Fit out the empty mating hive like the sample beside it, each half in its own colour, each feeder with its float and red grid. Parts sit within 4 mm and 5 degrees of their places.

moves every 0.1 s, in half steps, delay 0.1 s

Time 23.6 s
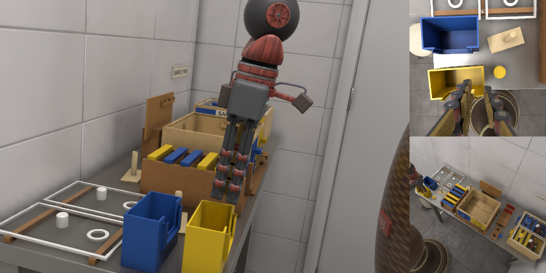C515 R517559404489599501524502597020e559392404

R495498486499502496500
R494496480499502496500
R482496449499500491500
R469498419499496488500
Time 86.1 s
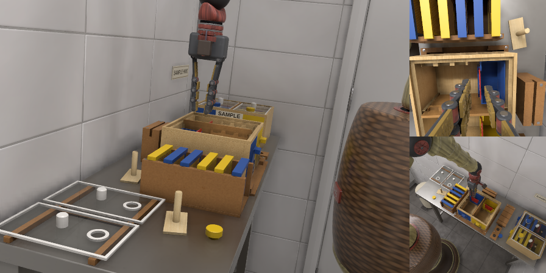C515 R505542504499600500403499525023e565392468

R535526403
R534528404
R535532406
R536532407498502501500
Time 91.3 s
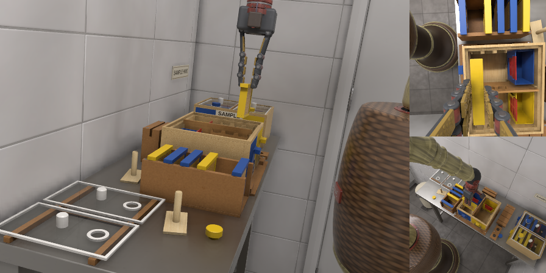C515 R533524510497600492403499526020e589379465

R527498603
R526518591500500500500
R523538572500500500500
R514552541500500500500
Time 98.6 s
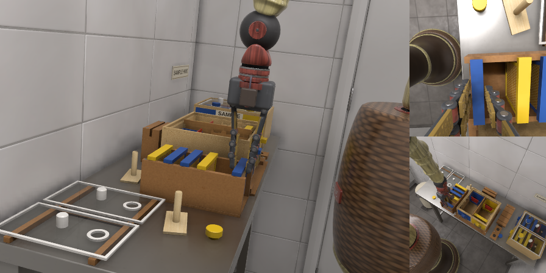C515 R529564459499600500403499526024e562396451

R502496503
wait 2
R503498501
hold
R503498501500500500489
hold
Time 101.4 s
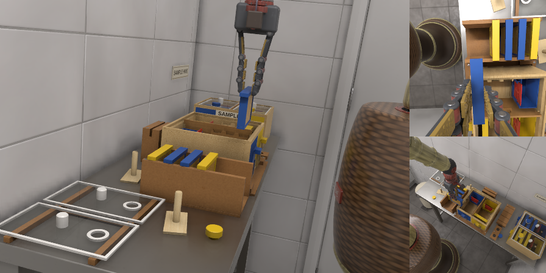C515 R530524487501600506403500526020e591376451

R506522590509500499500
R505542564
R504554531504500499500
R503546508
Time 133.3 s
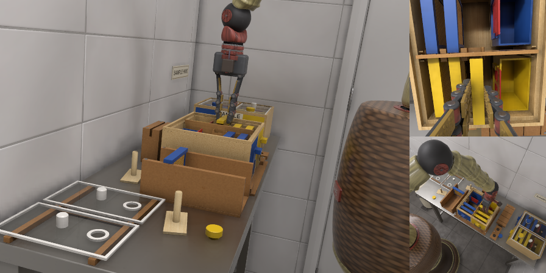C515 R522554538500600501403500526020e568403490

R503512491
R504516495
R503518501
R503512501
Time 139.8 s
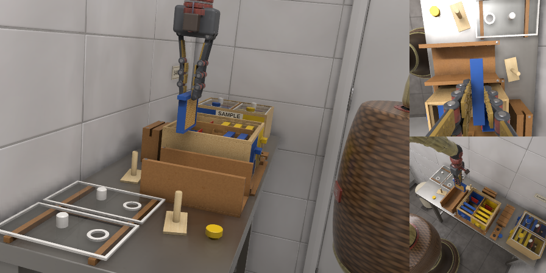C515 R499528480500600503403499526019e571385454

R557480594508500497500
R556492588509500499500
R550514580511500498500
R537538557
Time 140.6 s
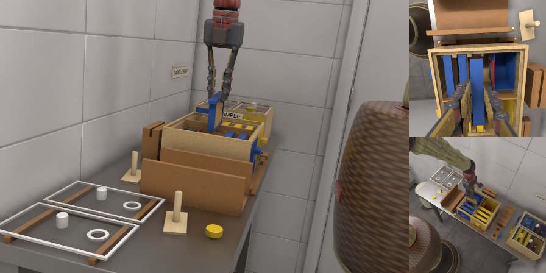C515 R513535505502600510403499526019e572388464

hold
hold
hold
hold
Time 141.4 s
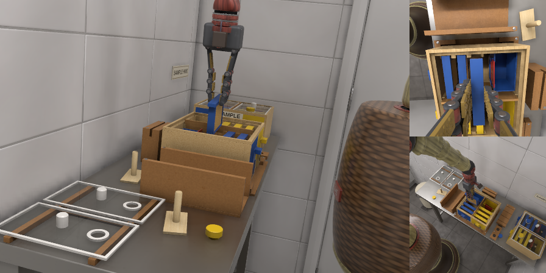C515 R514535505502599510403499526019e572387464

hold
R502514499
R502528499502500499500
R501526494
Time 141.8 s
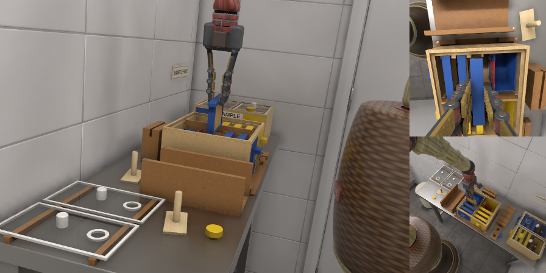C515 R514538505502599510403499526019e570389465

R498514494500500500500
R501524502492500503500
R504542509486500505500
R505556511486500505500
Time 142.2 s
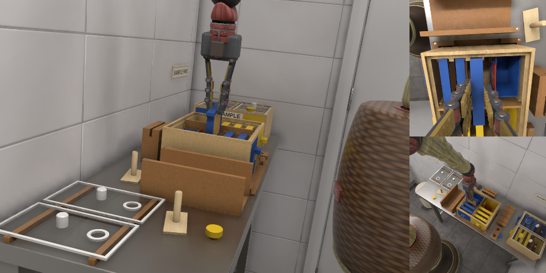C515 R513544505502600507403500526020e567393469

R504554509491500504500
R501538504495500503500
R503520501
R504512499
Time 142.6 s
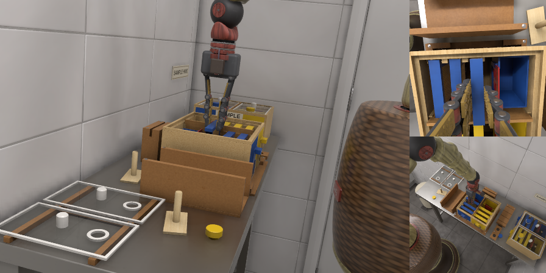C515 R513554507500600500403499526020e563398474

R506512501500500500500
R504516499
R502520496
R502514496
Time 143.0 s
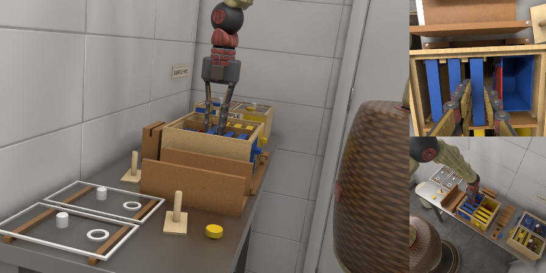C515 R514557508500600500403500526020e562400476

hold
hold
R501498497500500500510
R501498497500500500504
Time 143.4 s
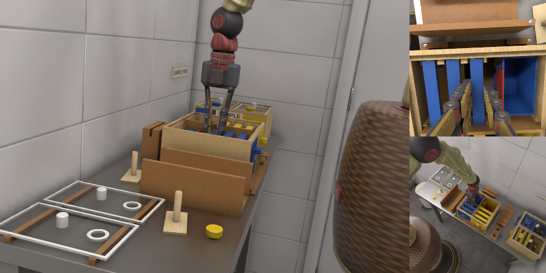C515 R514559507500600500403500526019e561401476

hold
hold
R503492498
R505468497
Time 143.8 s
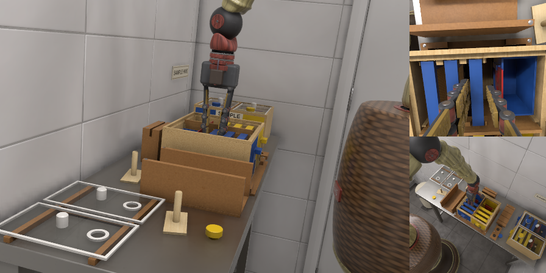C515 R514559507500600500403500526027e561401476

R503442498
R502422499
R501420494500502500500
R494438473500512500500
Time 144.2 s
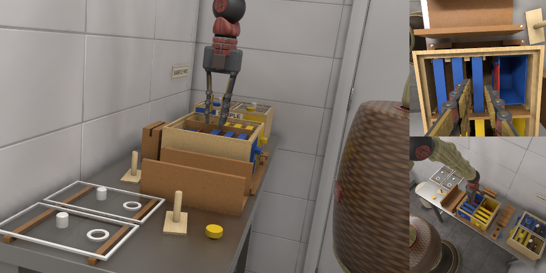C515 R514546507499600500404499526024e568393471

R489466445500524500500
R484496416499538498500
R481514402499546498500
R479526395500548500500
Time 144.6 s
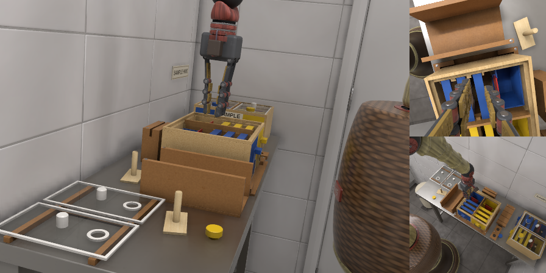C515 R510543492500600500413500549024e567391463

R481530394500548500500
R482530396498548501500
R482530396498548501500
R480532397498550501500
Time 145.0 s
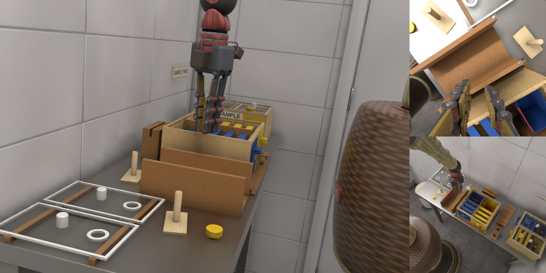C515 R506549473500600501432499573024e563392456

R480534397498550501500
R479532398498548501500
R480532397498548501500
R482534396497550502500
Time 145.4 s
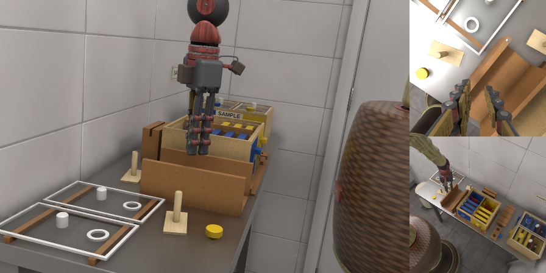C515 R501557449500600502465499594024e554398443

R483534400497548502500
R483532415498540501500
R487526436498532501500
R493514466497520502500
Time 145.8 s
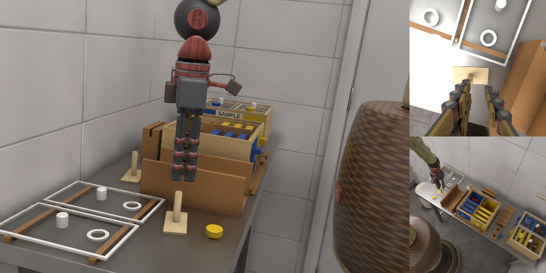C515 R497564430500600502494498600024e548403432

R500502490
hold
hold
hold
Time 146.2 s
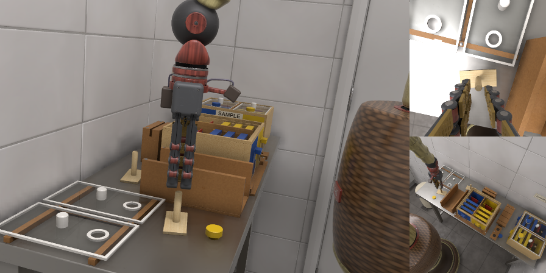C515 R497565429499600500498500600024e548404432

hold
R500512500
R501524502
R502530503
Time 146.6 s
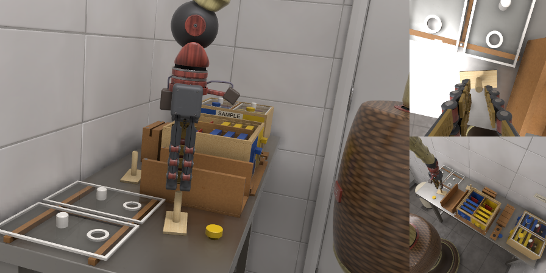C515 R496568429499600500498500600024e546406432

R502526503500500500500
R504522502
R503516501
R503508501
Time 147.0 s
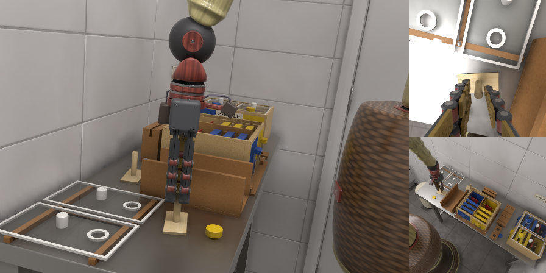C515 R496573429500600500498500600024e543410432

hold
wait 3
R502496503
R503494505
hold
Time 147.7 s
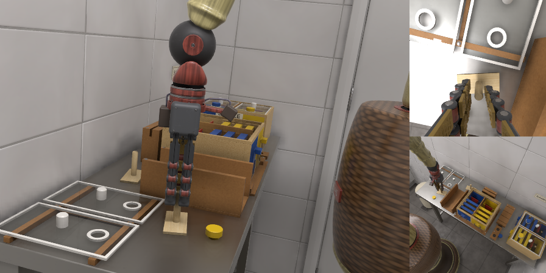C515 R496574429500600500498500600024e543410432

R504496502
hold
hold
R501498502500500500484
hold
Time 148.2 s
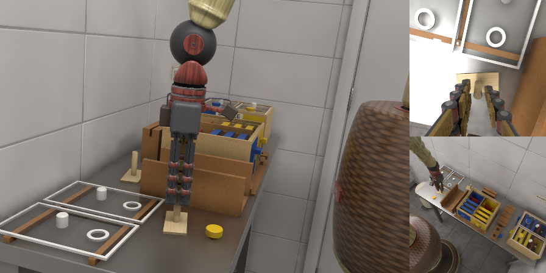C515 R497573429500600500498500600024e543410432

hold
hold
hold
hold
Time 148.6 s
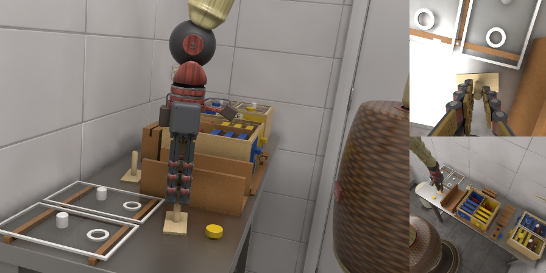C515 R497573429500600500498500600013e543410432

R503496501
hold
R503480501
R504452502
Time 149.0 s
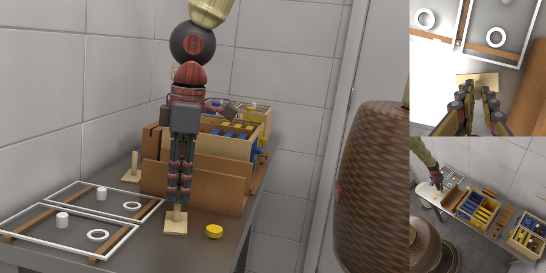C515 R497573429500600500498500600012e543410432

R502422503
R502402503
R503398515
R504408541500502500500
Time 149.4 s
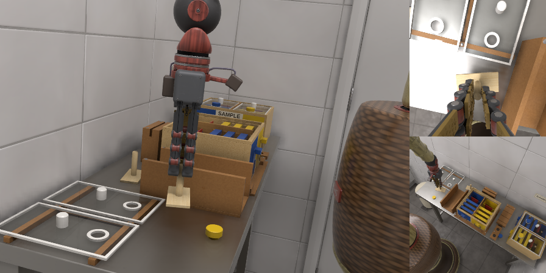C515 R497554430499600500498500600012e554397433

R507432570499506498500
R506452593501508497500
R508468606501508497500
R509474608502508499500
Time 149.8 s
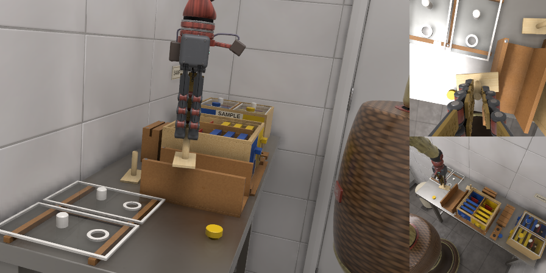C515 R498544445500600500502500600012e560391439

R510476607503508501500
R510476607503508501500
R510476610503508501500
R510476610502508499500
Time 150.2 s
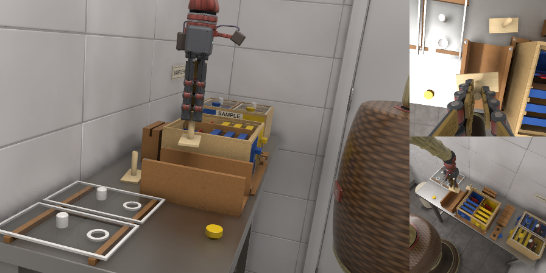C515 R500539470499600500508500600012e565389452

R508478611502508499500
R509478608502508499500
R509476608503508501500
R509476608503508501500
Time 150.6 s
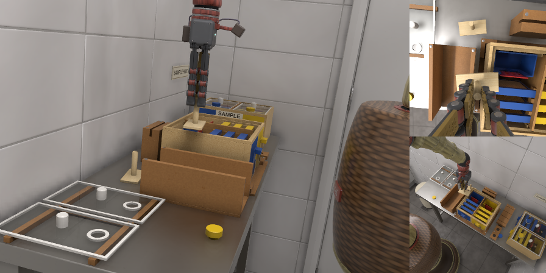C515 R501535490500600499513501599012e566389459

R509476608503508501500
R509476608502508499500
R510478607502508499500
R509478605503508501500
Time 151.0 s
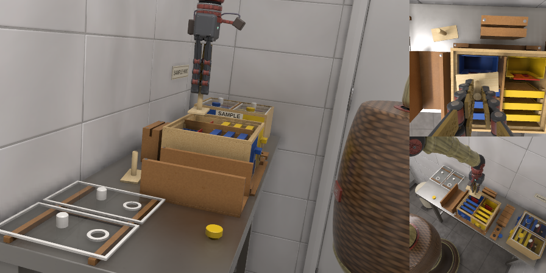C515 R503531512500600500519500598012e568390469

R508480606503508501500
R508488604501508502500
R509514591500508500500
R506548569
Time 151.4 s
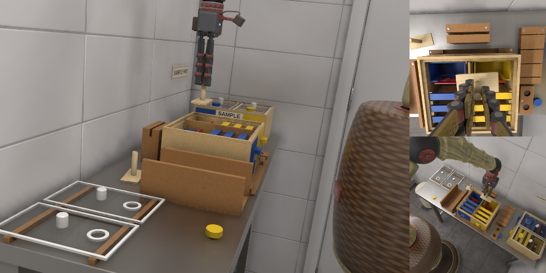C515 R504528535499600499525501597012e568394480

R506570540503502501500
R502570513
R502550499
R503522493503500501500
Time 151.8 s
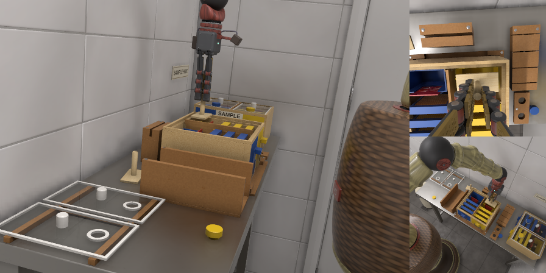C515 R505543543500600500526500597012e563404489

hold
hold
hold
hold
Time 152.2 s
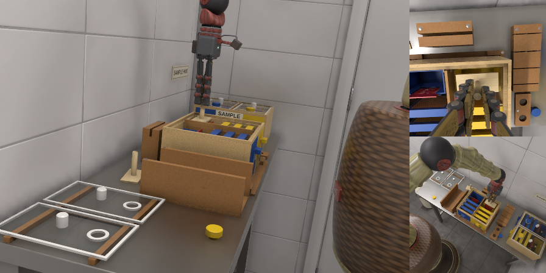C515 R505544542499600501526500596012e563404489

hold
R498496494
R500496493
hold
